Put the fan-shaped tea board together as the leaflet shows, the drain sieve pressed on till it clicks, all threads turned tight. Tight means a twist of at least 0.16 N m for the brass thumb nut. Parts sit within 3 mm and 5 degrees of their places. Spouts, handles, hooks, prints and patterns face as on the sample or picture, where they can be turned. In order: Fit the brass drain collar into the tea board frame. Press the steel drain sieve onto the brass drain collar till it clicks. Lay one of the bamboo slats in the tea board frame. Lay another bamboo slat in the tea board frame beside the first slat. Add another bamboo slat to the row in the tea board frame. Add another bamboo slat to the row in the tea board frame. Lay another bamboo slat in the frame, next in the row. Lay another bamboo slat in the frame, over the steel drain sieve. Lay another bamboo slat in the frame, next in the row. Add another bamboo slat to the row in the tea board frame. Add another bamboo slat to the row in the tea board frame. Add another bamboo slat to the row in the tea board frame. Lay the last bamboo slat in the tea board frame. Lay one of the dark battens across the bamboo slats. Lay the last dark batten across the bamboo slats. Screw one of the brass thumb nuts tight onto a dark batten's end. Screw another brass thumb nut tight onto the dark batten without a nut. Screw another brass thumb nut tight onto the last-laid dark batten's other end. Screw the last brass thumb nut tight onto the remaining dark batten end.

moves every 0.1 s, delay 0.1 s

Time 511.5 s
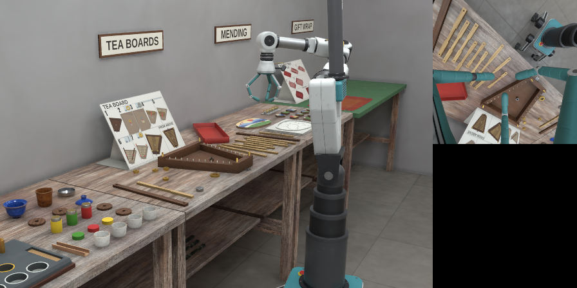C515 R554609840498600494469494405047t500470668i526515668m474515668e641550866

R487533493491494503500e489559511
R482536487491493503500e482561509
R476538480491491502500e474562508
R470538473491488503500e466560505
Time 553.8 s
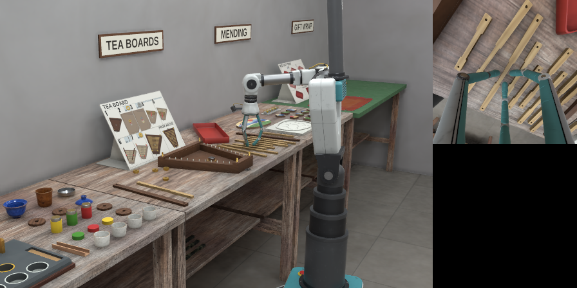C515 R539660862500600500549500587026t500480700i517510699m483510699e627578871

R501510499
R501508499
hold
hold
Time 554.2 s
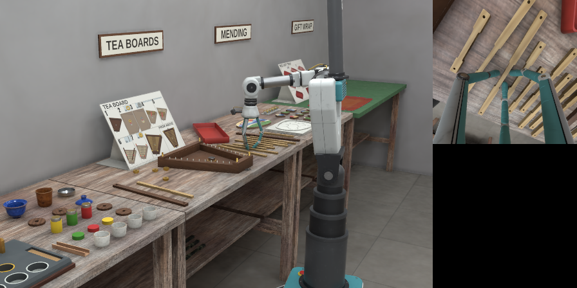C515 R539663862500600500549500587026t500480700i517510699m483510699e627579871

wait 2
Rt500505501
hold
Rt500506500
Rt500508499
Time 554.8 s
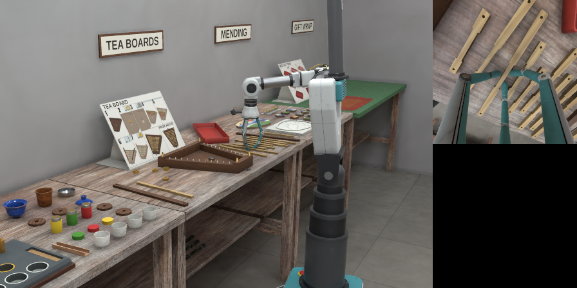C515 R539663862500600500549500587023t500484701i517510699m483510699e627579871

Rt500508499
Rt500507499
Rt500509498
Rt500509498
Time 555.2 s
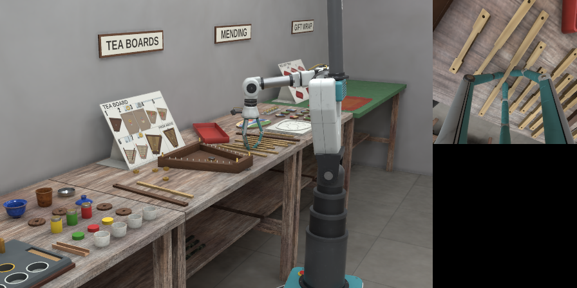C515 R539663862500600500549500587020t500491700i517511699m483511699e627579871

Rt500510497
hold
Rt500509496
Rt500508496
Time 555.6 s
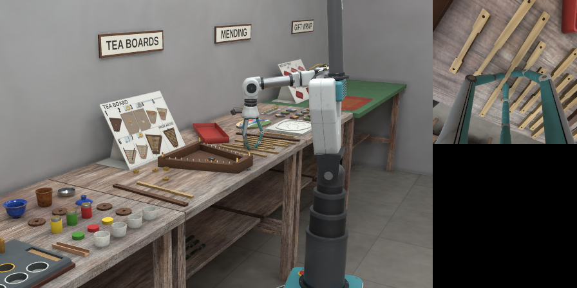C515 R539663862500600500549500587020t500494700i517513700m483513700e627579871

hold
hold
R501490499
R500481499
